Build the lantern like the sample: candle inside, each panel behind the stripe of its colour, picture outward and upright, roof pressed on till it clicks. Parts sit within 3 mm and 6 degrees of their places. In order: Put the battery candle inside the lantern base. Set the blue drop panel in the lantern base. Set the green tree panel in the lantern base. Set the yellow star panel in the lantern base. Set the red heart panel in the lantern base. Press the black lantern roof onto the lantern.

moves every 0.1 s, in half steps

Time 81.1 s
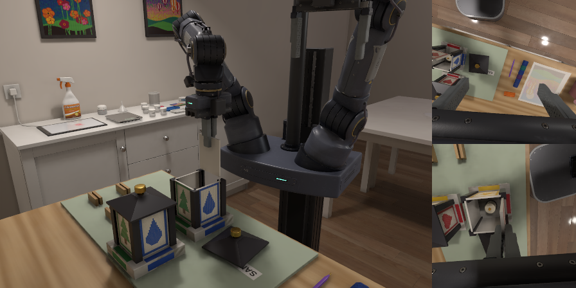C518 R497568448499600500576500565003e482496524 L553512410500600500579500439110e601485463

R501508503498500499500
R501508503
R499508502
R499506502
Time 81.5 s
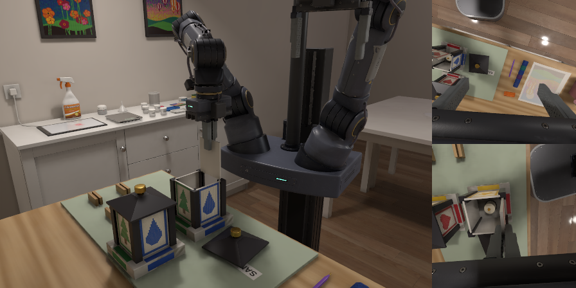C518 R497570448500600499576501565003e482496524 L553512410500600500579500439110e601485463

hold
hold
hold
R501508503
R501522503
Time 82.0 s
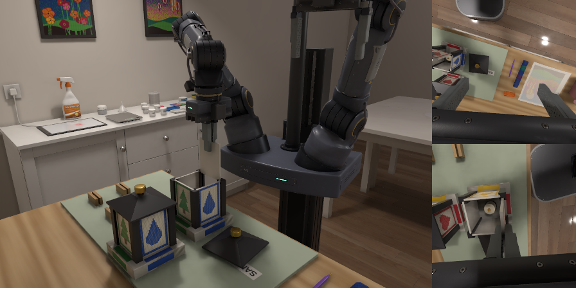C518 R497571448500600499576501565003e482496523 L553512410500600500579500439110e601485463

R499542502502500501500
R499556502
R501566503
R501566503500498500500
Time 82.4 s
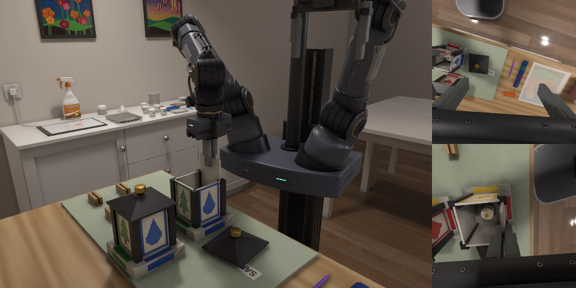C518 R497583448499600500576500565003e480499520 L553512410500600500579500439110e601485463

R501556503
R501544503
R501530503
R499516502498500499517
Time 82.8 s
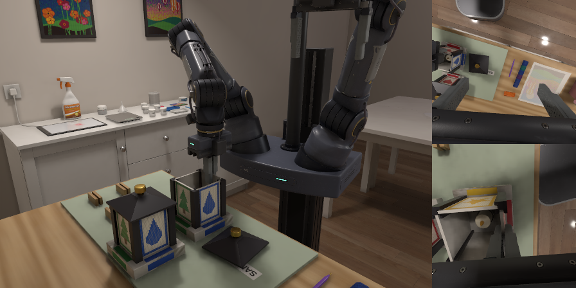C518 R497593448499600500575500566003e479502517 L553512410500600500579500439110e601485463

R499506502
R501502503
hold
hold
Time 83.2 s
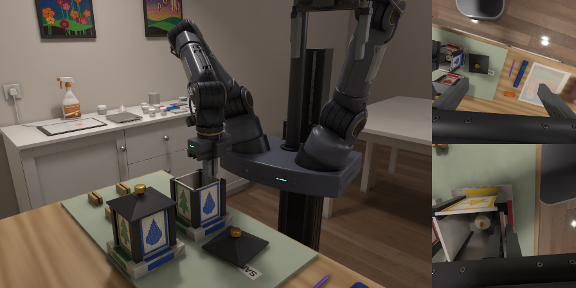C518 R497594448500600500575500566013e479502516 L553512410500600500579500439110e601485463

hold
hold
hold
R499482502 L495512502500500500460
R499466502500500500540 L486530503500500500460
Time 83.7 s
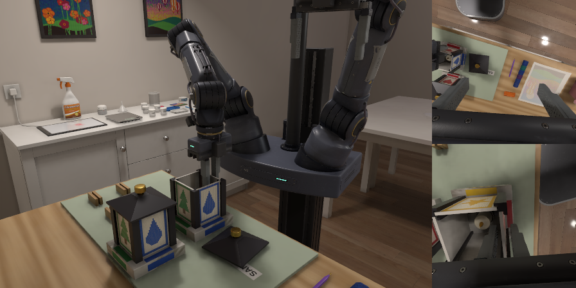C518 R497593448500600500575500566020e479502517 L553513410500600500579500439110e601485463

R501458503500500500540 L473556504500498500460
R499458508500500500540 L464576505
R489464528500504500540 L457590505500498500460
R481470550500510500540 L455596504499498502460
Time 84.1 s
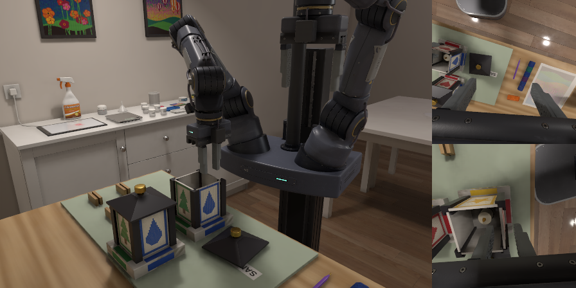C518 R496584450500600500576500565039e480498522 L545529410501600501580500440080e601485463

R470470574500518500531 L453594506499498502468
R462466593500524500500 L453594506500496500500
R460466600500528500500 L453596506
R460466600503530499500 L454596504497498501500
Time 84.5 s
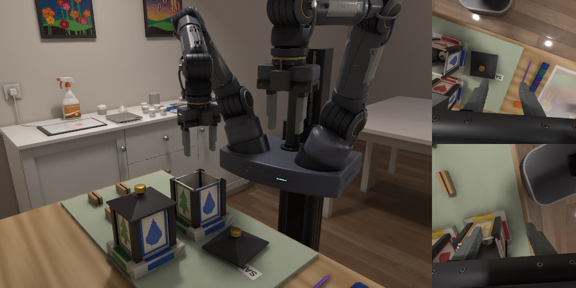C518 R489578468500600499586501551070e480490541 L535550411501600501581500442048e596487459

R459468602503530499500 L454596504497498501500
R461470601500528500500 L455594504499498502500
R461470603500530500500 L455598504500496500500
R459472602502530501500 L456598503
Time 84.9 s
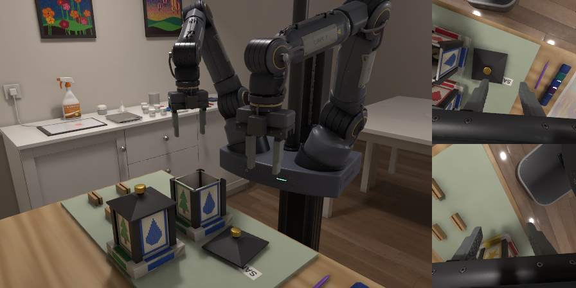C518 R480571490500600499595500530070e488484564 L525572411501600500583500444048e587491454

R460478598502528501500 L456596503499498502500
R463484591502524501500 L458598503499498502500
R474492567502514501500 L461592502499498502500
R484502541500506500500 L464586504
